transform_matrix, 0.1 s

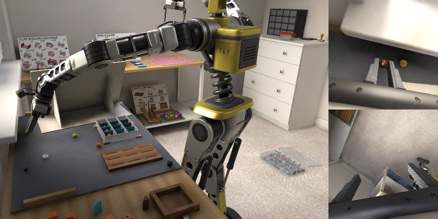R 586 -317 422, 15 0 -99, -88 -45 -13, 110. L 446 666 60, 16 44 -88, 94 -33 0, 21. Base. Camera -655 995 551, 66 -66 -37, -70 -71 1
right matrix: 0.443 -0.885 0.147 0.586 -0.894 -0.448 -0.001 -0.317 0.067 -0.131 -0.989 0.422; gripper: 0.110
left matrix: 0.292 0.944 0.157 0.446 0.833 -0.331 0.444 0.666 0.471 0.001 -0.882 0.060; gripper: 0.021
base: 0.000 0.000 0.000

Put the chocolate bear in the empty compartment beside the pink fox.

right matrix: 0.443 -0.884 0.148 0.586 -0.894 -0.448 -0.001 -0.317 0.067 -0.131 -0.989 0.422
left matrix: 0.349 0.918 0.187 0.435 0.810 -0.396 0.432 0.648 0.471 0.001 -0.882 0.079; gripper: 0.015
